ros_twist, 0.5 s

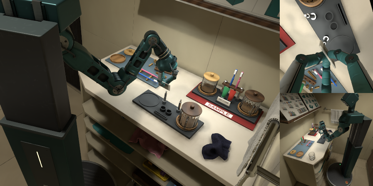R 316 -402 148, 5 -8 -100, -2 100 -8, 1, tips 0 -7 151, 10 6 152, -6 4 151. Base. Camera -616 -427 821, 77 12 -63, 22 -97 8

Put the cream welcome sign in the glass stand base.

twist: {linear: {x: -0.175, y: -0.025, z: -0.092}, angular: {x: 0.17, y: 0.09, z: 0.00}}
gripper: {position: 0.002}
thumb: {thumb_x: 0.000, thumb_y: 0.000, thumb_z: 0.000}
index: {index_x: 0.000, index_y: 0.000, index_z: 0.000}
middle: {middle_x: 0.000, middle_y: 0.000, middle_z: 0.000}
cmd_vel: {linear: {x: 0.000, y: 0.000}, angular: {z: 0.000}}
